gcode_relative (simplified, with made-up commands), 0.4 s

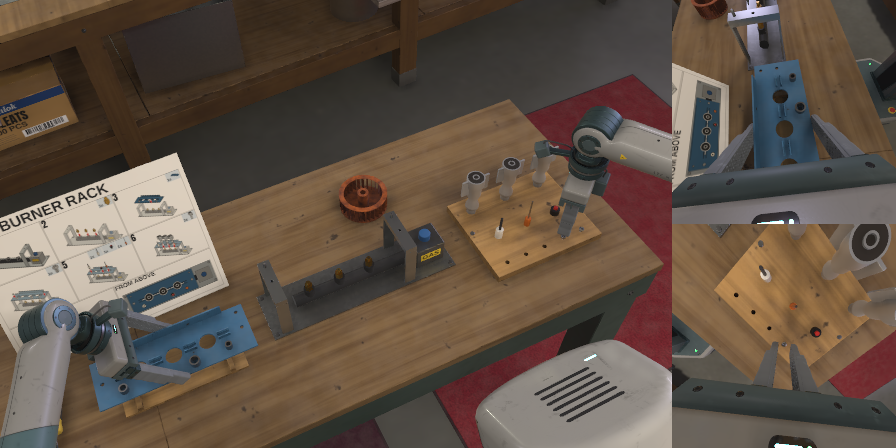R 572 -475 66, 0 0 -100, 62 -78 0, 22. L 647 339 62, 0 -56 -83, -100 0 0, 100. Base. Camera -32 235 1162, 58 -21 -78, -41 -91 -6

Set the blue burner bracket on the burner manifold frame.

T1 G91 G1 X0.0 Y0.8 Z0.4
T2 G91 G1 X3.1 Y-38.8 Z78.4 A0.0 B0.0 C0.0 S89.5
